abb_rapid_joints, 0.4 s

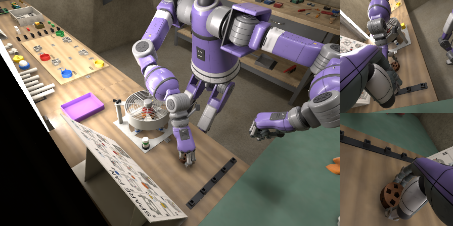R joints 87 -13 -95 64 53 -46 26, 431 283 16, 0 1 -100, 48 88 1, 51, tips 15 13 124, 24 79 126, 6 79 125, -10 40 62. L joints 117 101 -94 92 126 -88 -84, 314 474 203, 0 0 -100, -26 97 0, 0, tips 21 -44 81, 18 -48 125, 6 -43 75, -10 -40 66. Torso joints 472. Base. Camera 841 566 727, -52 -49 -70, -72 70 4
T_ROB_R: MoveAbsJ [86.5,-13.5,-94.7,64.0,52.5,-45.9,26.5], vmax, fine, tool0;
T_ROB_R: g_MoveTo 51.3;
T_ROB_R: Set_thumb [15.0,13.1,124.5];
T_ROB_R: Set_index [24.1,79.5,125.5];
T_ROB_R: Set_middle [6.0,79.3,125.1];
T_ROB_R: Set_ring [-10.0,39.9,61.8];
T_ROB_L: MoveAbsJ [117.1,100.7,-93.6,91.7,125.7,-88.5,-83.8], vmax, fine, tool0;
T_ROB_L: g_MoveTo 0.0;
T_ROB_L: Set_thumb [20.8,-43.9,80.6];
T_ROB_L: Set_index [17.7,-47.6,124.5];
T_ROB_L: Set_middle [6.4,-43.5,74.5];
T_ROB_L: Set_ring [-10.0,-40.3,66.3];
Set_torso [472.1];
Set_base [0.0,0.0,0.0];

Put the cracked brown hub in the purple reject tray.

T_ROB_R: MoveAbsJ [87.2,-12.7,-91.8,66.7,52.1,-49.3,26.3], vmax, fine, tool0;
T_ROB_R: g_MoveTo 36.7;
T_ROB_R: Set_thumb [16.3,35.5,121.2];
T_ROB_R: Set_index [22.9,67.2,123.8];
T_ROB_R: Set_middle [6.0,67.4,122.8];
T_ROB_R: Set_ring [-10.0,40.4,58.5];
T_ROB_L: MoveAbsJ [117.1,100.7,-93.6,91.7,125.7,-88.5,-83.7], vmax, fine, tool0;
T_ROB_L: Set_thumb [20.8,-44.7,80.3];
T_ROB_L: Set_index [17.4,-47.9,124.6];
T_ROB_L: Set_ring [-10.1,-40.4,66.2];
Set_base [0.1,-0.1,0.0];
